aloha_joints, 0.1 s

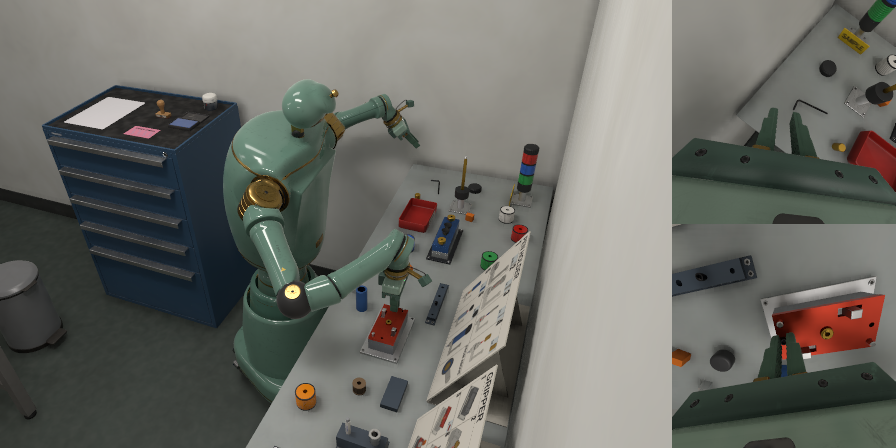R joints 74 49 -58 108 122 -130 -82, 495 -253 66, -1 1 -100, 2 -100 -1, 8. L joints 145 133 -110 140 91 -102 -118, 340 528 150, 59 27 -76, 42 -91 1, 19. Torso joints 232. Base. Camera 789 -1327 1157, -32 74 -59, 93 37 -4
[2.538, 2.327, -1.920, 2.451, 1.596, -1.782, -2.062, 0.17, 1.283, 0.856, -1.020, 1.890, 2.132, -2.267, -1.433, 0.08, 0.232, 0.000, 0.000, 0.000]

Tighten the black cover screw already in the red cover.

[2.538, 2.325, -1.920, 2.451, 1.596, -1.783, -2.060, 0.17, 1.355, 0.880, -1.115, 1.890, 2.117, -2.188, -0.995, 0.00, 0.232, 0.000, 0.000, 0.000]
